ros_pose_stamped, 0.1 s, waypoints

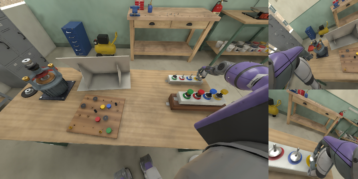R 403 -696 54, 11 12 -99, 75 -67 0, 14, tips 17 26 107, 17 66 108, 7 44 67, -10 42 59. L 339 382 429, 0 0 -100, -100 0 0, 96, tips 15 12 123, 21 -106 124, 4 -106 125, -12 -107 122. Base. Head -24 53. Camera 146 -30 567, 55 -25 -80, -41 -91 0
right_pose: {position: {x: 0.4029, y: -0.6964, z: 0.0537}, orientation: {x: -0.910, y: -0.407, z: -0.076, w: 0.031}}
right_gripper: {position: 0.0138}
right_thumb: {thumb_x: 0.0166, thumb_y: 0.0262, thumb_z: 0.1067}
right_index: {index_x: 0.0174, index_y: 0.0664, index_z: 0.1080}
right_middle: {middle_x: 0.0066, middle_y: 0.0436, middle_z: 0.0671}
right_ring: {ring_x: -0.0097, ring_y: 0.0420, ring_z: 0.0591}
left_pose: {position: {x: 0.3391, y: 0.3825, z: 0.4293}, orientation: {x: 0.707, y: -0.707, z: 0.001, w: 0.000}}
left_gripper: {position: 0.0960}
left_thumb: {thumb_x: 0.0151, thumb_y: 0.0120, thumb_z: 0.1231}
left_index: {index_x: 0.0211, index_y: -0.1057, index_z: 0.1242}
left_middle: {middle_x: 0.0040, middle_y: -0.1062, middle_z: 0.1253}
left_ring: {ring_x: -0.0125, ring_y: -0.1069, ring_z: 0.1215}
base: {forward: 0.0000, left: 0.0000, turn_left: 0.000}
head: {pan: -0.420, tilt: 0.926}

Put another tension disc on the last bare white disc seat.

right_pose: {position: {x: 0.4029, y: -0.6964, z: 0.0457}, orientation: {x: -0.910, y: -0.407, z: -0.076, w: 0.031}}
right_gripper: {position: 0.0113}
right_thumb: {thumb_x: 0.0158, thumb_y: 0.0270, thumb_z: 0.1061}
right_index: {index_x: 0.0182, index_y: 0.0619, index_z: 0.1064}
right_middle: {middle_x: 0.0066, middle_y: 0.0446, middle_z: 0.0658}
right_ring: {ring_x: -0.0097, ring_y: 0.0421, ring_z: 0.0590}
left_pose: {position: {x: 0.3380, y: 0.3817, z: 0.4288}, orientation: {x: 0.707, y: -0.707, z: 0.000, w: 0.000}}
base: {forward: 0.0001, left: -0.0003, turn_left: 0.000}
head: {pan: -0.423, tilt: 0.926}
